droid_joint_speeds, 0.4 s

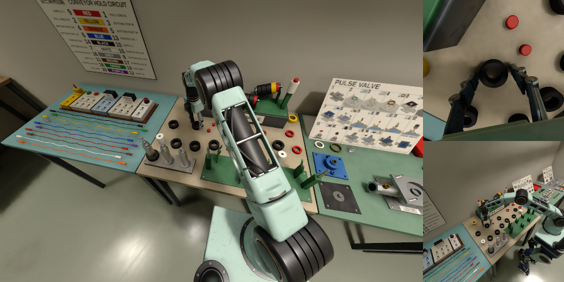R joints -39 58 -7 64 7 58 67, 552 364 31, 0 0 -100, -59 -81 0, 74. Torso joints 380. Base. Camera -8 151 657, 58 13 -80, 21 -98 0

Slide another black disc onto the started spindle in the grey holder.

[0.00, 0.01, 0.00, 0.02, 0.00, -0.02, 0.00, 0.47, 0.000, 0.000, 0.000, 0.000]
